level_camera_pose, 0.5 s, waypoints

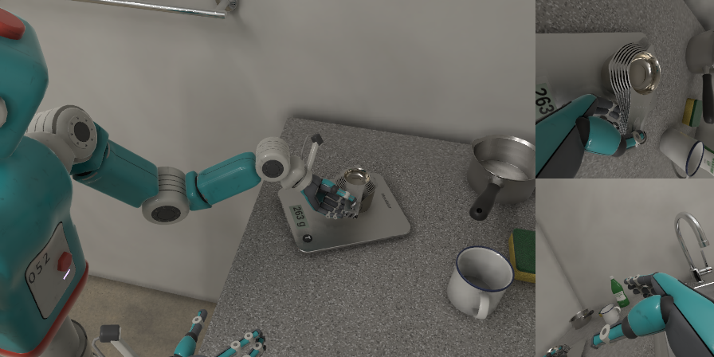R -44 519 309, 53 3 85, 83 -24 -51, 63, tips 10 -8 81, 14 69 82, 3 70 83, -8 70 80, -19 69 68. L 147 674 650, 90 10 -43, -9 -91 -40, 17, tips 11 -17 82, 11 -46 83, 3 -41 83, -9 -36 80, -18 -37 72. Camera 752, 0 69 73, 100 0 0
R489630327553503585583476449063t500500500i500500500m500500500r500500500l500500500 L537669412590510457491409460017t500500500i500500500m500500500r500500500l500500500

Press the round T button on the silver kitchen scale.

L537669412590510457491409460036t500509499i502492500m500488499r501482500l500483500
